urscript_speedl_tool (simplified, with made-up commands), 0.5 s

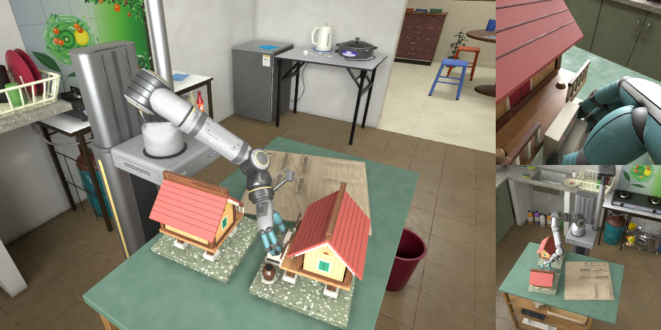R 83 567 552, 52 83 -21, -37 0 -93, 37, tips 14 12 105, 18 62 105, 3 61 105. Base. Camera 641, 0 52 85, 100 1 0

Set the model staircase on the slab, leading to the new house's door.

speedl(in_tool([-0.010, -0.001, 0.015, 0.00, 0.01, 0.00]), a=5)
rq_move(183)
set_thumb([0.000, 0.000, 0.000])
set_index([0.000, 0.000, 0.000])
set_middle([0.000, 0.000, 0.000])
set_base([0.000, 0.000, 0.000])
